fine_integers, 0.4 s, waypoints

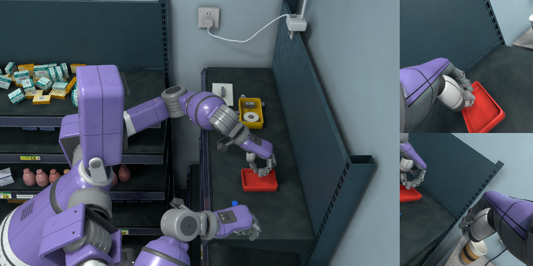R 488 -236 133, 43 8 -90, 88 17 43, 0, tips 13 44 122, 23 50 126, 4 51 126, -12 51 121. L 605 13 65, 14 -5 -99, -93 32 -14, 10, tips 15 -34 124, 24 -58 125, 6 -59 125, -10 -43 55. Base. Camera 269 -772 999, 12 72 -68, 99 -15 2
48802,-23632,13316,17903,21711,4923,0,1277,4396,12153,2276,5025,12560,403,5138,12616,-1233,5131,12108,60472,1310,6541,-17702,24874,-1813,978,1453,-3405,12426,2426,-5821,12502,571,-5946,12525,-1020,-4303,5538,0,0,0

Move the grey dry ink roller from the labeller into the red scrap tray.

48801,-23637,13314,17903,21710,4924,40,1361,4306,12264,2245,5039,12531,403,4938,12516,-1233,5137,12106,60454,1258,3516,-17698,24876,-1811,0,1545,-4679,12031,2295,-5252,12337,558,-5334,12249,-1016,-4221,5588,-13,0,0
